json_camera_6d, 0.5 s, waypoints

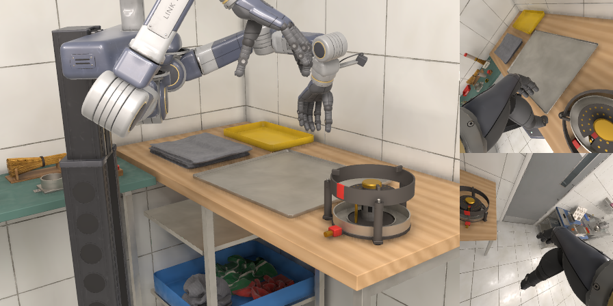R 76 -152 1062, 4 96 28, 100 -2 -5, 96, tips 15 -12 123, 21 106 124, 4 106 125, -13 107 122, -28 104 102. L 251 -72 1596, 9 99 12, 26 9 -96, 60, tips 15 -9 124, 21 -84 126, 4 -84 125, -12 -85 122, -27 -87 109. Base. Camera 647, -4 -96 -28
{"right": {"position": [0.076, -0.152, 1.062], "rotation": [0.041, -0.285, 0.958, 0.998, -0.025, -0.050], "gripper": 0.096, "thumb": [0.015, -0.012, 0.123], "index": [0.021, 0.106, 0.124], "middle": [0.004, 0.106, 0.125], "ring": [-0.013, 0.107, 0.122], "little": [-0.028, 0.104, 0.102]}, "left": {"position": [0.251, -0.072, 1.596], "rotation": [0.960, -0.115, 0.254, 0.265, 0.089, -0.960], "gripper": 0.060, "thumb": [0.015, -0.009, 0.124], "index": [0.021, -0.084, 0.126], "middle": [0.004, -0.084, 0.125], "ring": [-0.012, -0.085, 0.122], "little": [-0.027, -0.087, 0.109]}, "base": [0.000, 0.000, 0.000]}

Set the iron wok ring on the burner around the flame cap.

{"done": true}
